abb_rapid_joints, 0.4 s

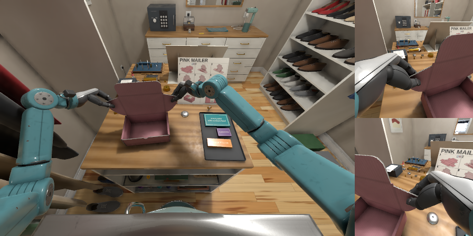R joints 53 17 -45 90 47 -58 56, 572 21 172, -7 67 -74, 99 10 0, 0, tips 15 37 124, 23 49 125, 4 51 125. L joints 25 32 9 101 60 -78 25, 533 304 169, 9 -65 -75, -99 -13 0, 0, tips 15 -41 124, 20 -53 125, 5 -54 126. Torso joints 361. Base. Head 0 50. Camera 130 0 553, 64 0 -77, 0 -100 0
T_ROB_R: MoveAbsJ [53.0,17.4,-45.2,89.7,46.8,-58.0,55.7], vmax, fine, tool0;
T_ROB_R: g_MoveTo 0.0;
T_ROB_R: Set_thumb [15.5,37.3,124.4];
T_ROB_R: Set_index [23.5,49.0,125.3];
T_ROB_R: Set_middle [4.3,51.1,125.0];
T_ROB_L: MoveAbsJ [24.7,31.7,9.3,100.8,60.2,-77.8,25.5], vmax, fine, tool0;
T_ROB_L: g_MoveTo 0.0;
T_ROB_L: Set_thumb [14.7,-40.7,124.5];
T_ROB_L: Set_index [20.3,-53.2,124.9];
T_ROB_L: Set_middle [4.6,-53.7,125.7];
Set_torso [361.2];
Set_base [0.0,0.0,0.0];
Set_head [-0.1,50.0];

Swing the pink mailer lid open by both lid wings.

T_ROB_R: MoveAbsJ [53.0,17.4,-45.2,89.6,46.9,-57.9,55.6], vmax, fine, tool0;
T_ROB_R: g_MoveTo 0.5;
T_ROB_R: Set_thumb [17.0,56.7,116.7];
T_ROB_R: Set_index [19.5,38.0,119.9];
T_ROB_R: Set_middle [4.1,46.0,122.4];
T_ROB_L: MoveAbsJ [24.8,31.7,9.2,100.7,60.2,-77.8,25.5], vmax, fine, tool0;
T_ROB_L: Set_thumb [17.0,-60.2,116.9];
T_ROB_L: Set_index [20.1,-42.6,120.2];
T_ROB_L: Set_middle [4.8,-45.8,121.7];
Set_base [21.6,0.0,0.0];
Set_head [-0.1,49.9];
